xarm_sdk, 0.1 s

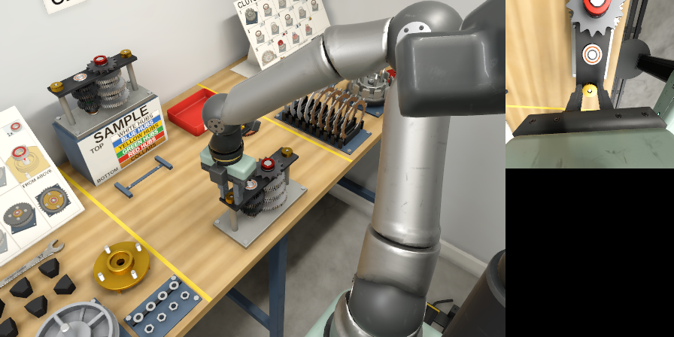R 430 -53 134, 0 0 -100, -99 -16 0, 27. Base. Camera -32 361 816, 49 -52 -70, -75 -66 -3
arm.set_servo_cartesian([430.4, -53.0, 133.8, 179.9, -0.2, -80.9])
arm.set_gripper_position(207)
base.move(0.0, 0.0, 0.0)

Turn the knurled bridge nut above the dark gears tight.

arm.set_servo_cartesian([430.1, -52.0, 132.8, 179.9, -0.2, -106.9])
arm.set_gripper_position(127)
